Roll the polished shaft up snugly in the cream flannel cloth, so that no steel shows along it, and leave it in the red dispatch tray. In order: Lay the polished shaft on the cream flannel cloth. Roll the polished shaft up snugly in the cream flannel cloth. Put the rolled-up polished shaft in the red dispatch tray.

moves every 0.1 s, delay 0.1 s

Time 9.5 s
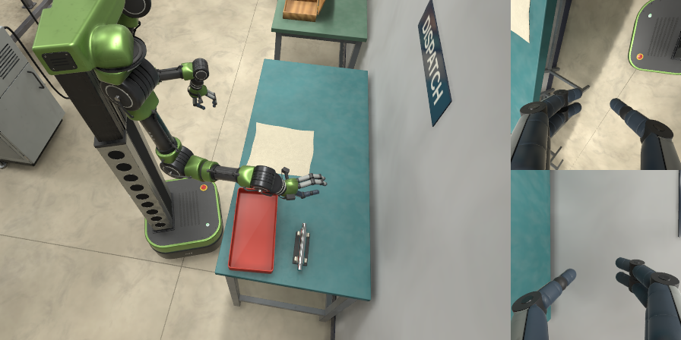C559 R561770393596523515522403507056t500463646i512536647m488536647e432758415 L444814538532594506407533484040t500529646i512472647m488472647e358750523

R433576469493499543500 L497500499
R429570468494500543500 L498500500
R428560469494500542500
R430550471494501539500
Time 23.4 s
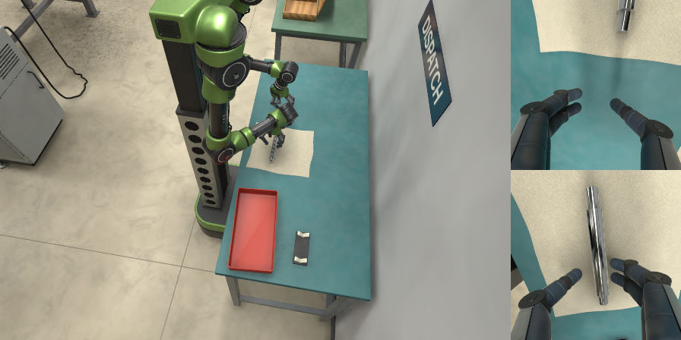C559 R525824485508600498598492480040t500471645i512528647m488528647e468758431 L541817536527596495406528519040t500529646i512472647m488472647e461749563

R459502457501500502500 L456517473502501512500
R459503457501500503500 L456517474502501513500
R462505460501500503500 L457517474502500513500
R468507467500500503500 L463515478502500512500
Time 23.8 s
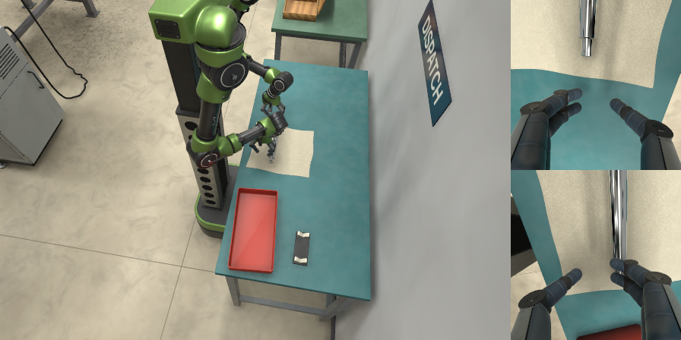C559 R513824472507600499598493480040t500471645i512528647m488528647e454754424 L527823528516599497403517520040t500529646i512472647m488472647e466748574

R478510477500500504500 L471511483502500510500
R487509486500500504500 L481507489
R494507493 L490504494500500504500
L496502497
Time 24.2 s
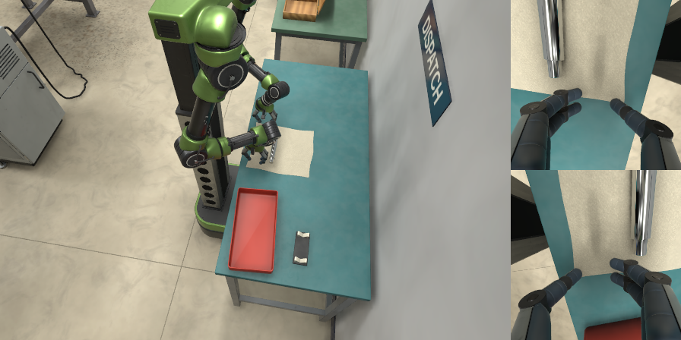C559 R505826463503600500598497480040t500471645i512528647m488528647e445750423 L517827522506600500402506520040t500529646i512472647m488472647e473749579

hold
hold
hold
hold
hold
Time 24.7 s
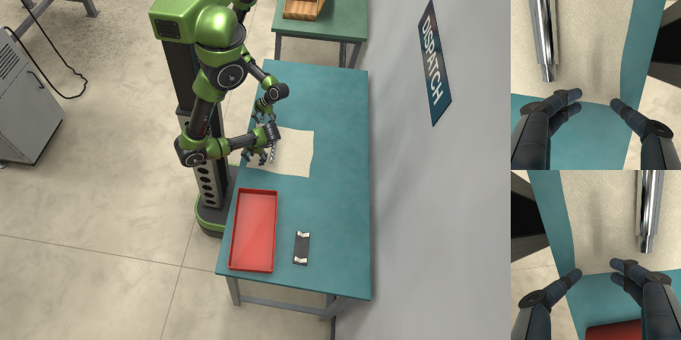C559 R504827462502600500598498480040t500471645i512528647m488528647e445750424 L516827521504600499402504520040t500529646i512472647m488472647e474750579

hold
R501500500 L501500499
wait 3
R500505500 L499504499500500501500
R500509501500499501500 L498508498500500502500
R500513502 L497512498501499503500
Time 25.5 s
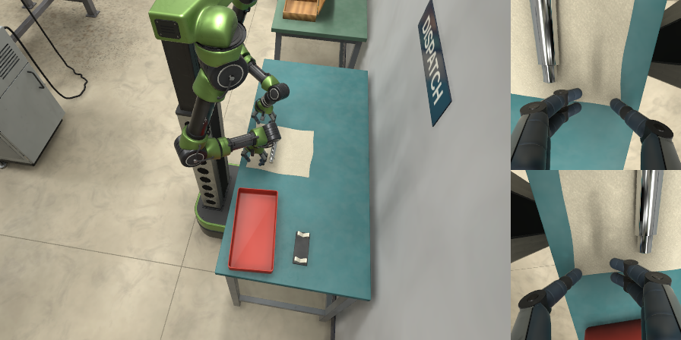C559 R504827462502600500598498480040t500471645i512528647m488528647e445750424 L516827521504600499402504520040t500529646i512472647m488472647e474750578

R500514502 L497514498501499503500
R500513501 L498513498
R500511501 L499511499
L499507499
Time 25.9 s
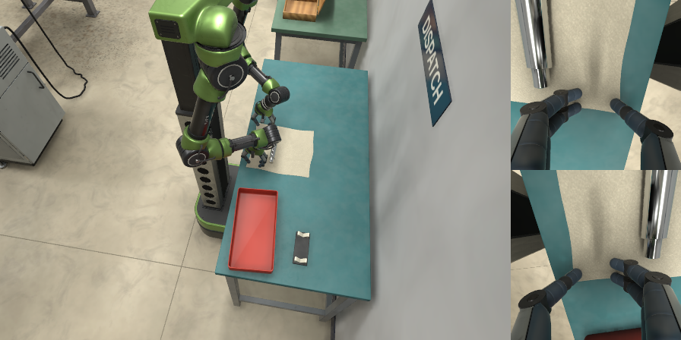C559 R504832463501600500598499481040t500471645i512528647m488528647e447751424 L515831520501600500402501519040t500529646i512472647m488472647e476751577

R500504500
hold
Rt500499501 L500503500
hold
